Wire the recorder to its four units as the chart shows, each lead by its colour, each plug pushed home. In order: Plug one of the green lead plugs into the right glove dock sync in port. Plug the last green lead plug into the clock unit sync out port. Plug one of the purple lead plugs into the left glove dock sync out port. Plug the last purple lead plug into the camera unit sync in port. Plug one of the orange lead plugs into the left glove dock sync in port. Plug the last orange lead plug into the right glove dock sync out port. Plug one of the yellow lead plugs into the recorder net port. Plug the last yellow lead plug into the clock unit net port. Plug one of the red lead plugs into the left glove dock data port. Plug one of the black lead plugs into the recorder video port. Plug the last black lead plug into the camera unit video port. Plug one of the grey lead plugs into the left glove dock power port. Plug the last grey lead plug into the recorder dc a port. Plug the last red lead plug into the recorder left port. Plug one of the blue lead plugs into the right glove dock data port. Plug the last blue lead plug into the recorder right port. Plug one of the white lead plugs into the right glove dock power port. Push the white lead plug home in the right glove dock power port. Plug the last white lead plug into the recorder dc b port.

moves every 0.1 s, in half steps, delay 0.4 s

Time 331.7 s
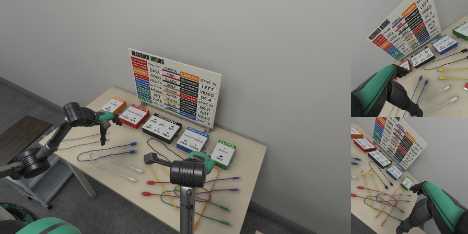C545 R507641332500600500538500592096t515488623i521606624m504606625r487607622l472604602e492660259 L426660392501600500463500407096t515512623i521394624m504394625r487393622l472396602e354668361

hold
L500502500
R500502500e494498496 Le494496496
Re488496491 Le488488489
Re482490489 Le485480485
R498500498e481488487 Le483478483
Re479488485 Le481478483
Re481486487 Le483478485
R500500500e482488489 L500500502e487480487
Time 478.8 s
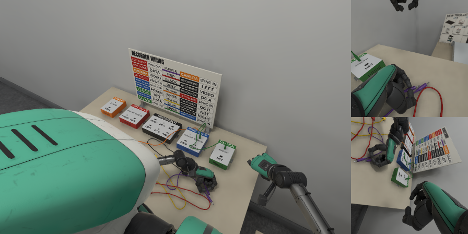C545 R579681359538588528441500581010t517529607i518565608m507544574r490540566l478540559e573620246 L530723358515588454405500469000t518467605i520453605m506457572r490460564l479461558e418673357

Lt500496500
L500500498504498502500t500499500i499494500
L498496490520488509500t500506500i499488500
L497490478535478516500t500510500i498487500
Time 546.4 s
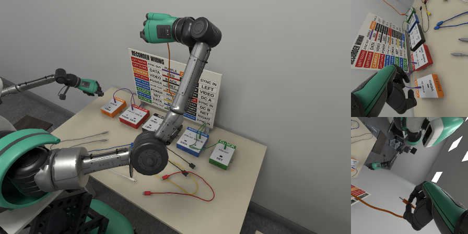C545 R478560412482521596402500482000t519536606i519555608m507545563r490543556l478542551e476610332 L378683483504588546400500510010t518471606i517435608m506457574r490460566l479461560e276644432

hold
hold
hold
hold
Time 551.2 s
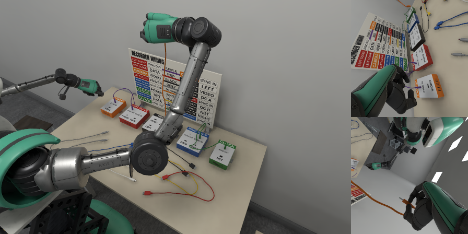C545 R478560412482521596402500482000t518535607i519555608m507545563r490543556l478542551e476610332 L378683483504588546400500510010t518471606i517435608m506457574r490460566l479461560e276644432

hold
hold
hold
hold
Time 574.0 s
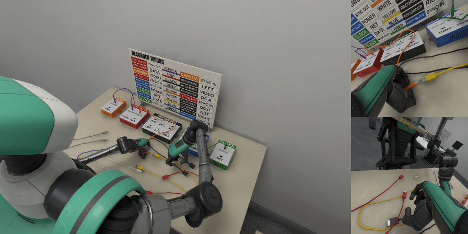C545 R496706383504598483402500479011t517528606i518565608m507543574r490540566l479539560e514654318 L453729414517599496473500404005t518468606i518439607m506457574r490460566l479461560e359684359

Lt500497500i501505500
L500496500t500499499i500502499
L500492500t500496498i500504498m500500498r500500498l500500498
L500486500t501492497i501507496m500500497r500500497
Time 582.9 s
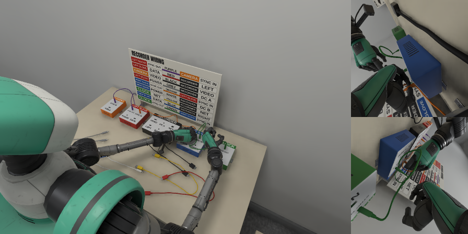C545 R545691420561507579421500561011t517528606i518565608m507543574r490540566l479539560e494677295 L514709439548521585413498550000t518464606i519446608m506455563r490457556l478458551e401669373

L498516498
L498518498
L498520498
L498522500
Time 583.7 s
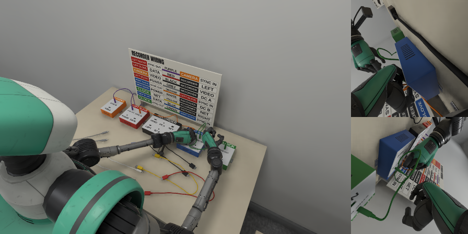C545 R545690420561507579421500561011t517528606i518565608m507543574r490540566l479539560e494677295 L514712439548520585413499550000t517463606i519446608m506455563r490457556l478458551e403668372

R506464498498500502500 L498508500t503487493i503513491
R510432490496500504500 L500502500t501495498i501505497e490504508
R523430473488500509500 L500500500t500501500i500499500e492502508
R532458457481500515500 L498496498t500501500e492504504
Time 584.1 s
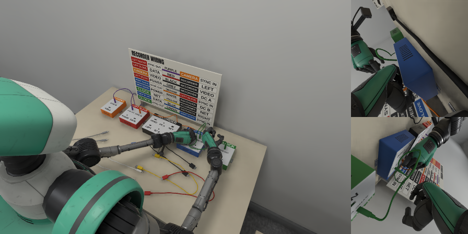C545 R545690420561507579421500561011t517528606i518565608m507543574r490540566l479539560e494677295 L514712439549520585413499550000t517464606i519446608m506455563r490457556l478458551e403667372

R538486452479500515500 L491482486500496500500t500502500i500498500e470520497
R532512457481498515500 L483462471498492500500t500502500i499498500e448534494
R517516473488498509500 L478430461492478504500t500505501i499493500m500501502r500501502l500501501e442532495
L480402461484466505500t500505500i499492499m500501505r500503503l501502503e460514508
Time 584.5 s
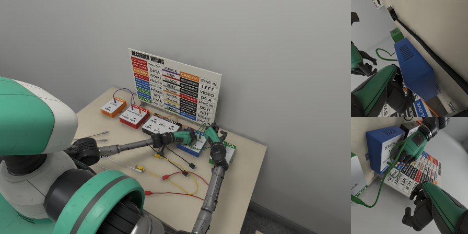C545 R548680416561514578421500561011t517528606i518565608m507543574r490540566l479539560e503672289 L514712439548521585413498550000t516465606i519445608m506455563r490457556l478458551e402668374

L480402461472462507500t501503500m500502507r500502506l501502505e479496525
R502500500 L478424459460468510500m500501507r500501504
L478448459449478514500i500499500m500500506r500500503
L480458459443484514500r500500502l500500502e513480523
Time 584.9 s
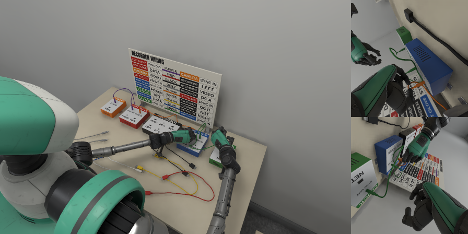C545 R553681409558528576421500561011t517528606i518565608m507543574r490540566l479539560e511665282 L511702433539525588409499541005t517468607i518440608m506456564r490458557l478459551e393673373

L480464461441486511500r500500502e515472533
L480464463442486509500m500500502r500500502l500500502e514466539
L480466463442486507500r500500502l500500502e512464541
L481466465446488506500r500500502e508462542
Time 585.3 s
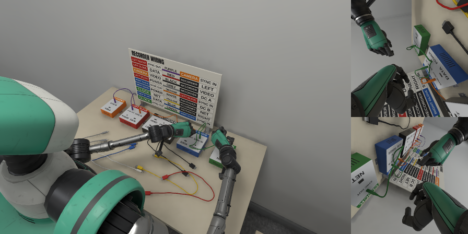C545 R553681409558528576421500561011t517528606i518565608m507543574r490540566l479539560e511665282 L505689424517558580402500521009t517470606i518435607m506457573r490460562l479461556e391671378

L487478477464492504500r500500502e505472530
L494490494484496503500l501500501e503486514
hold
hold
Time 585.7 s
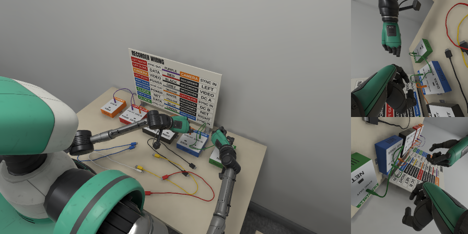C545 R553681409559528576421500561011t517528606i518565608m507543574r490540566l479539560e511665282 L500684416508582557401500513009t518470606i518435608m506457574r490460564l478461558e393666384

hold
hold
R482502499490508508500t500498500i500503499 L478500511
R462504500481516515500e523476487 L457498524e457500524
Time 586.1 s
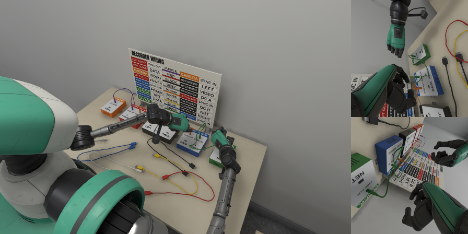C545 R553681409559528576421500561011t517528606i518565608m507543574r490540566l479539560e511665282 L499682414505588547401500511009t518470606i518435608m506457574r490460566l479461560e394663388

R452502500479520519500 L445500532e442494536
R446504502475524525500 L436498535e439496531
R436506499469532533500 L420500545
R428508499466538539500 L406500552
R424508497466542545500 L399500556
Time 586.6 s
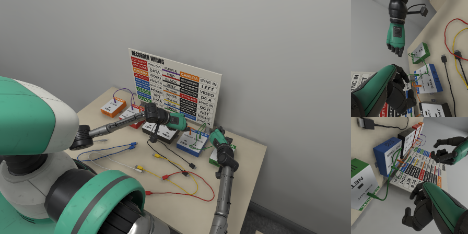C545 R550682409561535571424500565014t517527606i518567607m507543574r490540566l479539560e514661280 L495682416505588547401500511009t518470606i518435608m506457574r490460566l479461560e390663390

R422508499468542547500 L404498554
R420508499472542549500 L414500548
R420510499476540551500 L434500535
R420510497480540553500 L465500519
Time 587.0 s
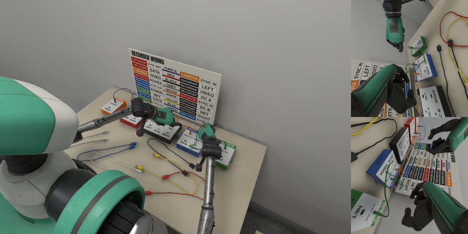C545 R538685408563561549439500579015t517526606i518568607m507543574r490540566l479539560e508668286 L480682425505588547401500511009t518470606i518435608m506457574r490460566l479461560e375663395

R420514497482540555500 L490500506
R420514497486540555500
R422516497490540556500
R422518495496540556500e456518504
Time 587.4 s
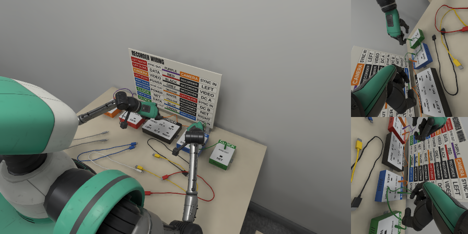C545 R519688407543589515468499595015t517526606i518568607m507543574r490540566l479539560e496675301 L461682435505588547401500511009t518470606i518435608m506457574r490460566l479461560e358662397

R420524495500538556500e469516485
R420532495504538556500e477516465
R422546497508538554500e484514449
R428572495510536550500e467518438
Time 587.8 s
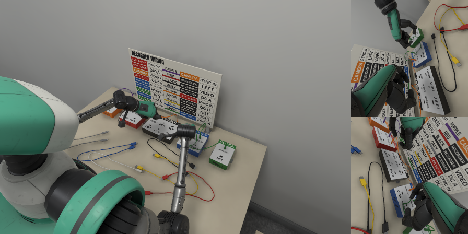C545 R503691406512599501493500600015t517526606i518568607m507543574r490540566l479539560e488678306 L461682435505588547401500511009t518470606i518435608m506457574r490460566l479461560e358662397

R438594495510532542500e469516439
R456604496507522528500e474512451
R476588497505512516500
R492550500
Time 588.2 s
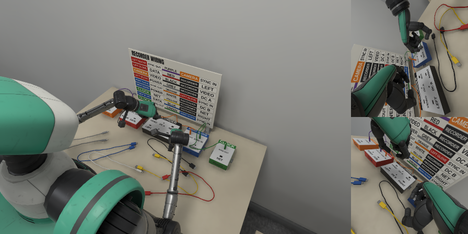C545 R485698406474596506520499598015t517526606i518568607m507543574r490540566l479539560e483681300 L461682435505588547401500511009t518470606i518435608m506457574r490460566l479461560e358662397

R500516500
R500500500
hold
R494506504
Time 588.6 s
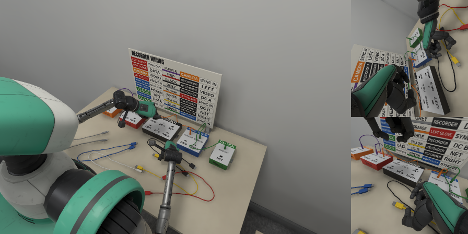C545 R475717405455588517536501593015t517526606i518568607m507543574r490540566l479539560e477684291 L461682435505588547401500511009t518470606i518435608m506457574r490460566l479461560e358662397

R479522511e500498506
R469536515e506498508
R471538513e504498508
R482532507e496502506
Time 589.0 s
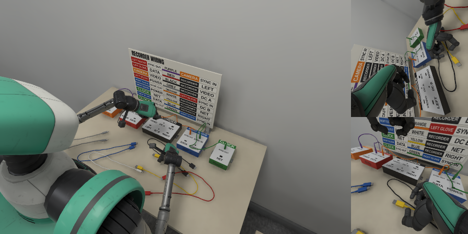C545 R475719405455587518536500593015t517526606i518568607m507543574r490540566l479539560e476684290 L461682435505588547401500511009t518470606i518435608m506457574r490460566l479461560e358662397

R490522504e494502502
R496516500e496502500
Ri499500501e498500500
hold
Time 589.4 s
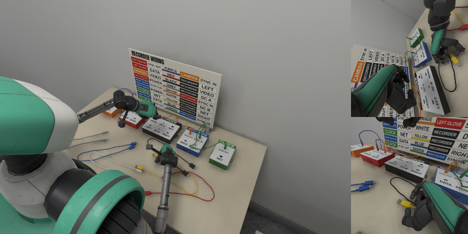C545 R470725408455588517536500593015t517526606i518568607m507543574r490540566l479539560e477684292 L461682435505588547401500511009t518470606i518435608m506457574r490460566l479461560e358662397

Ri499501502
R500506498
Rt500504500i500497501
Rt500505500i500496501
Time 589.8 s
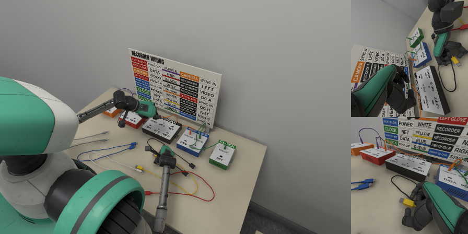C545 R469728409455587518536500593014t517526606i518567606m507543574r490540566l479539560e476684292 L461682435505588547401500511009t518470606i518435608m506457574r490460566l479461560e358662397

R500504498
Rt500503500i500496501
Ri500496501
Rt500502500i500496501
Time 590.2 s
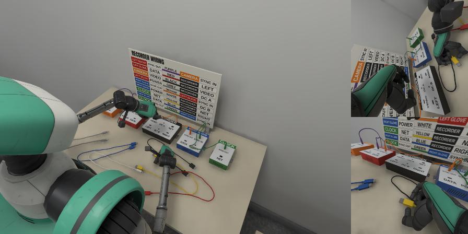C545 R469728409455587518536499593012t517528606i517566607m507543574r490540566l479539560e476684292 L461682435505588547401500511009t518470606i518435608m506457574r490460566l479461560e358662397

Rt500502500i500496501
Rt500503500i500496501
Rt500500499i500499500
Rt501506497i501494497m500500498r500500498l500500498
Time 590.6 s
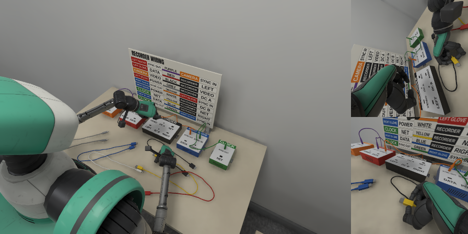C545 R469728409455587518536499593006t517532606i518562607m507543574r490540566l479539560e476684292 L461682435505588547401500511009t518470606i518435608m506457574r490460566l479461560e358662397

Rt501511494i502489494m500500497r500500497
Rt502513494i503487494m500500497l501500497
R500502498i502488494m500500497r500500497
R500496498m500500497r500500497l501501498
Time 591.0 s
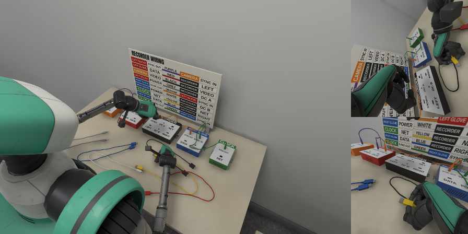C545 R469728409455587518536500593004t517533606i518560607m507543574r490540565l479539559e476684292 L461682435505588547401500511009t518470606i518435608m506457574r490460566l479461560e358662397

R498488498t501513493i500488493m500500497l501500498
R500480498m500500497r500500497l500500498
R500470500
R502466500m500500497r500501497l500500498
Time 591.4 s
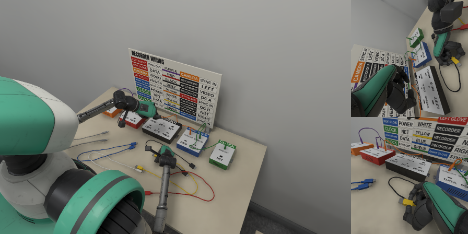C545 R469728409455587518536500593003t518533607i518559607m507543570r490540562l479540556e476684292 L461682435505588547401500511009t518470606i518435608m506457574r490460566l479461560e358662397

R500470500
R500484500m500500497l500501498
R500494500m500501498r499501498l500501498
hold
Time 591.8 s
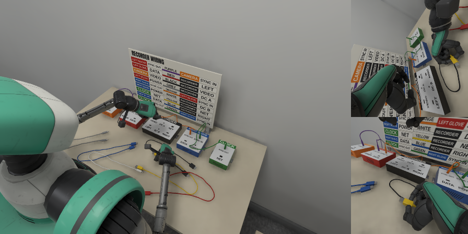C545 R469722409455588518536500593003t518533607i518559608m507543567r491540559l479540554e477684292 L461682435505588547401500511009t518470606i518435608m506457574r490460566l479461560e358662397

hold
R508458496497482486500t501515492i503486492m500501499r500502499l500501499 L478500511
R516416493493464470500t501517491i503484491 L461500520
R526394489494452460500t501517490 L467498519
R529402485494448458500
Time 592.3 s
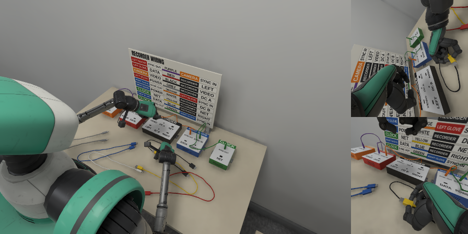C545 R469720409455588518536500593003t518533607i518559608m507544564r490541556l478541552e477684292 L461682435505588547401500511009t518470606i518435608m506457574r490460566l479461560e358662397

R533408483498446458500t502517490i502484490 L498500500
R535412481500444458500
R535416481506444458500
R535418481510446458500
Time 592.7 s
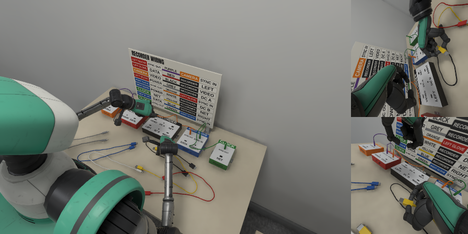C545 R472708407468595507517499599004t518534607i519559608m507545563r490543555l478542551e486681296 L456682438505588547401500511009t518470606i518435608m506457574r490460566l479461560e354661397

R535420481514446461500
R535422481518446463500
R535422479522446465500
R535420481526448465500
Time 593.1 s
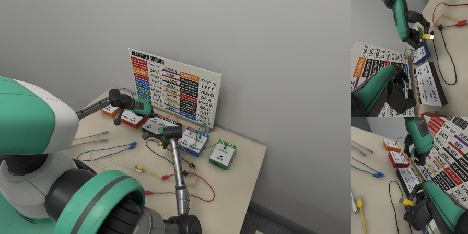C545 R481688403500600501474499597003t517534607i520559608m507545563r490543555l478542551e504670302 L456682438505588547401500511009t518470606i518435608m506457574r490460566l479461560e353661397

R531420481529450467500
R529418483533452467500
R529418483537454470500e526474459
R527416485541456472500e520480455
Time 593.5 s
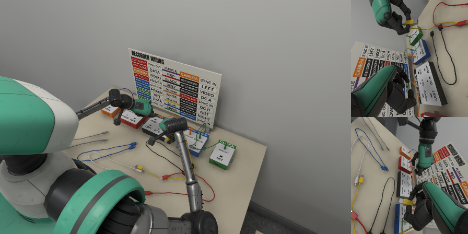C545 R488674400522596516444499583004t517534607i520559608m507545563r490543555l478542551e511664301 L456682439505588547401500511009t518470606i518435608m506457574r490460566l479461560e353661397

R523414485545460474500e512484452
R519412489549464476500
R514410491553466478500
R512412493557468480500
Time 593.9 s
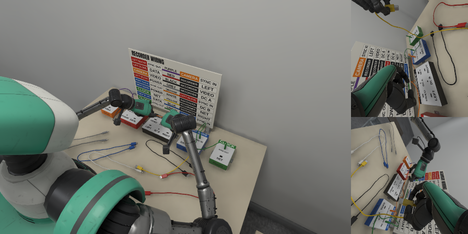C545 R495654397533580550417500555003t517534607i520559608m507545563r490543555l478542551e519656291 L456682438505588547401500511009t518470606i518435608m506457574r490460566l479461560e353661397

R512412495559470485500
R512414497555474488500t504517490e474534501
R508420498536484494500e491516520
R502428500
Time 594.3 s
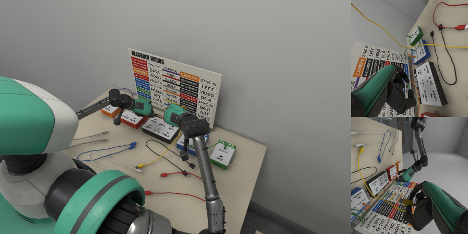C545 R499635395527551582405500532003t517534607i520559608m507545563r490543555l478542551e519655282 L456682438505588547401500511009t518470606i518435608m506457574r490460566l479461560e353661397

R498434502
R500438500
R500444500
R500446500
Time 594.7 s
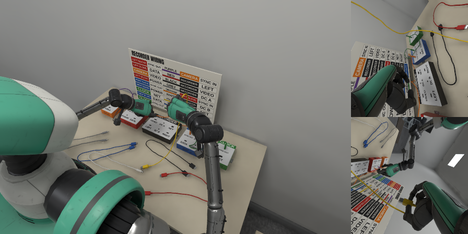C545 R500618395517522596401500517004t519534607i520559608m507545563r490543555l478542551e517659283 L456682438505588547401500511009t518470606i518435608m506457574r490460566l479461560e353661397

R500446500 L500500500
R500446500
R498444500
R500440500
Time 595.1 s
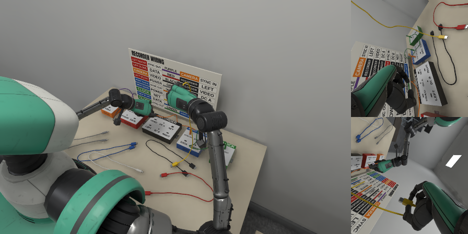C545 R500604395517521596401500517004t519534607i520559608m507545563r490543555l478542551e523651290 L456682438505588547401500511009t518470606i518435608m506457574r490460566l479461560e353661397

R500434500502498498500
R500424500
R498412500
R498404500
